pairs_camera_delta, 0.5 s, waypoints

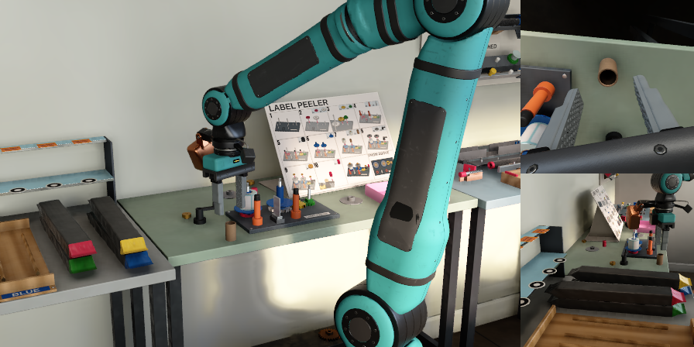R -66 71 1484, 1 96 29, -72 21 -66, 53. Camera 568, -1 -96 -28

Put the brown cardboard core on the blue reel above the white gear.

position x=+0 y=+6 z=+2 rotation rx=+0.0 ry=-0.1 rz=+0.4 grip=-16
